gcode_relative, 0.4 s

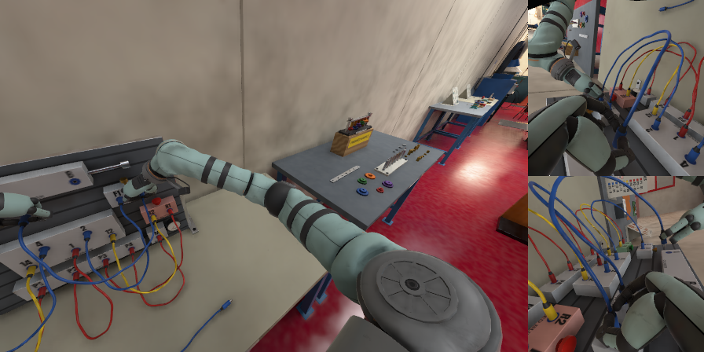R 630 -19 272, 58 3 -82, -1 100 3, 3, tips 18 26 90, 16 45 89, 5 37 53. L 587 168 338, 57 14 -81, 0 98 17, 2, tips 18 -28 91, 19 -48 92, 6 -38 52. Base. Head -38 31. Camera 107 -55 638, 64 -52 -57, -61 -79 5

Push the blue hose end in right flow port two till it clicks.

T1 G91 G1 X-4.7 Y0.2 Z7.3 A0.0 B0.0 C0.0 S11.8
T1 M100 (thumb) -2.1 -2.1 -0.2
T1 M100 (index) -1.8 9.1 1.5
T1 M100 (middle) 0.0 -1.2 6.3
T2 G91 G1 X-0.3 Y-0.4 Z0.2 A0.0 B0.0 C0.0 S0.0
